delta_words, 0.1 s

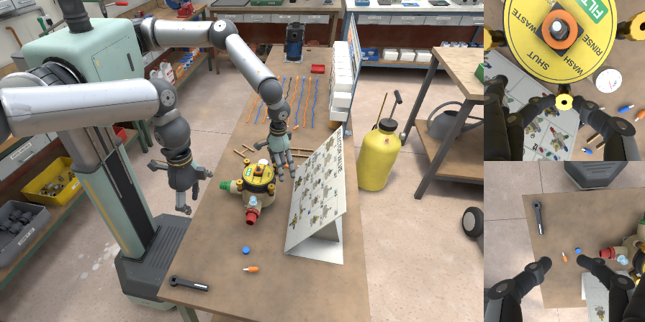R -165 563 488, 0 100 0, 22 0 98, 32, tips 0 -26 145, 23 102 129, 0 24 146, -23 102 129. L 99 703 790, 0 100 -1, -39 0 92, 18, tips 0 19 144, 23 -80 145, 0 -17 146, -23 -83 143. Base. Camera 857, -3 65 76, 100 5 0

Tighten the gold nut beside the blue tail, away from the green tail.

R right 0 open 1t500501500i500500500m500500500r500500500 L up 1 cw 12 close 15t500473486i500500500m500542474r500500500 B500500500
